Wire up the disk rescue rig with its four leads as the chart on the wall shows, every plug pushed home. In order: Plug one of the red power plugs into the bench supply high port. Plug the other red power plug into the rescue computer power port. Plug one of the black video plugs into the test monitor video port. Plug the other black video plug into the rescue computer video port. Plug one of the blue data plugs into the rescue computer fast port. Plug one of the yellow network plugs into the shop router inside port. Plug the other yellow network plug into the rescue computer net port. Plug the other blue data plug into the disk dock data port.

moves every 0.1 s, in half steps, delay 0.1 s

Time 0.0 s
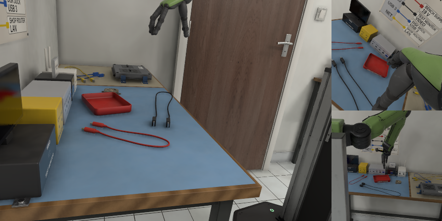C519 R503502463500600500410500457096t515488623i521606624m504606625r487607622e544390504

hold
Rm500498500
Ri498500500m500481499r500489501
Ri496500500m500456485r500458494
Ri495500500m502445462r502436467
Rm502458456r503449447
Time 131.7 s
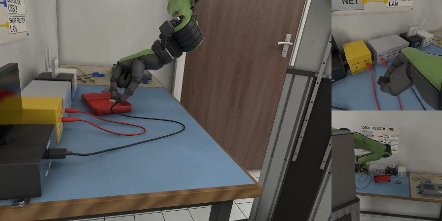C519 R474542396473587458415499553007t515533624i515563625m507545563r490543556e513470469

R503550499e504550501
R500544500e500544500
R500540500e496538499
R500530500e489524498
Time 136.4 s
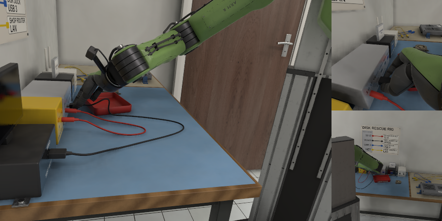C519 R442554412440579493475490596006t514534624i515564626m507545563r490543557e514505452

Rt503514495i502485495
Rt504516495i503483495
R497500498t504520493i504479493
R495502497t506530487i506470487r500500501
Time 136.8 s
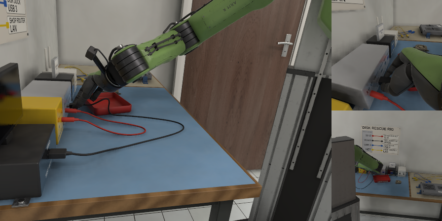C519 R442554412440579493475490596005t514534624i515564626m507545563r490543556e514505452

R493502496t506531485i506468485
R492500494t506531485i506467485
R492500494r500500499
R491500496
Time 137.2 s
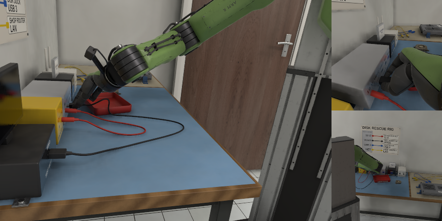C519 R442554411440580493475490596004t514536623i515564626m507545563r490543557e514505452

R488500497
R488502497497498501500
R489504495
R490502493t508529486
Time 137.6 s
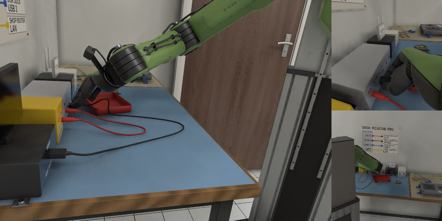C519 R441554411440579492475491596004t512536623i515564626m507545563r490543555e514505451

hold
hold
hold
R488500492t509528487i507467486
R486500488
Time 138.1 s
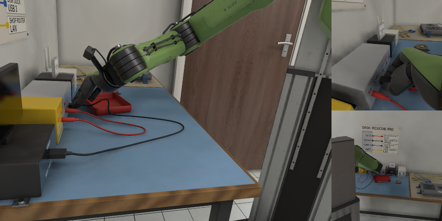C519 R441554411440580492475491596003t512536623i515564626m507545563r490543555e514506451

R483502489
R482502488497498501500
R484502492t509526488i506468486
hold
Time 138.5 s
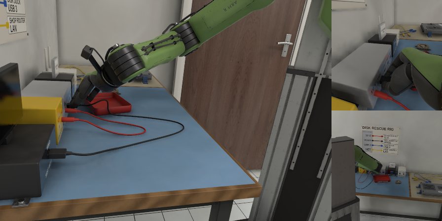C519 R440554410440580492475491596003t514537623i515565626m507545563r490543555e514506450

Rt508525489i506469487
hold
hold
R494498498500498500500t504513495i503484495
R499498502502498501500t500501500i500499500
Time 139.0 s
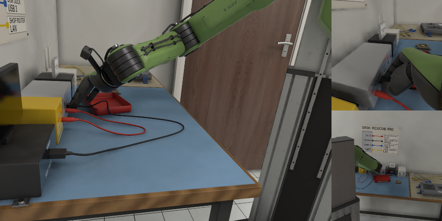C519 R440554410440580492475491596004t514537623i515565626m507545563r490543555e514506450

R499498502t500499500i500502500
R499498502t500498500i500503500
Rt500497500i500503500
Rt501494500i500504499m500500502r500499503
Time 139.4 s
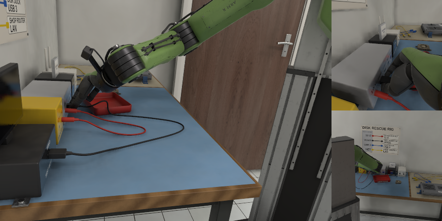C519 R440554410440579492474491596008t513534623i515568626m507545563r490543555e514505451

Rt501493500i500501499m500499506r500499505
Rt501495501i500499500r500499505
R502498501t501496501i500498500m499500506r500499505
R504490501502502501500r500499505
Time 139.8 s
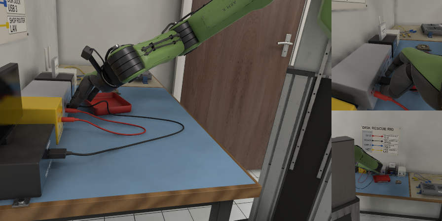C519 R440554411440579492474491596013t514529624i515570626m507544568r490542560e514505451

R509482501502502504500t500496501r500499504
R512476501502500504500t500498501m500500502r500499503
R515474503505500503500t500499500i500499500m500500502
R521462504506502506500t500501500
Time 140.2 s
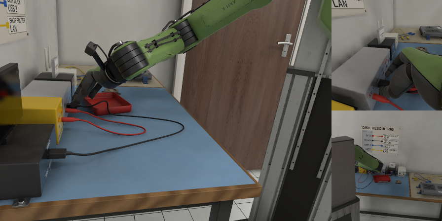C519 R442550411438578494475488596017t515525625i515569626m506545571r490541565e513504452

R532452507509500508500m500500502
R555450503514486507500
R578456502518470502500
R596476504518462498500m500499501
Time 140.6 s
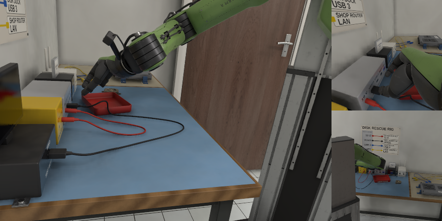C519 R451541412435576496470479593016t515526625i515568626m506544573r490540566e512498457

R602496505517458489500
R605508508516460484500
R600510509512464482500
R584508508509472482500
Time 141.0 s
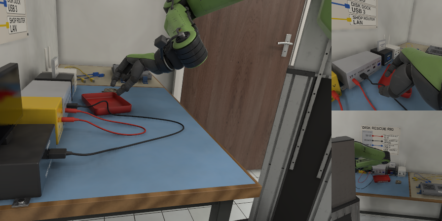C519 R473539413443581486443473577015t515526625i515568626m506543574r490540566e510483466

R562506505507482486500
R532504502504490491500
R512502501
hold
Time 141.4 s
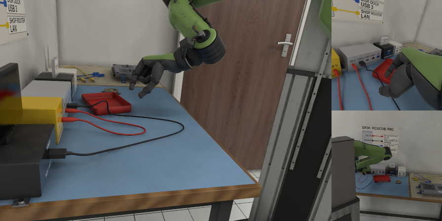C519 R484540414451586483432475569015t515526625i515568626m506543574r490540566e508476468

hold
hold
hold
R498500499
hold
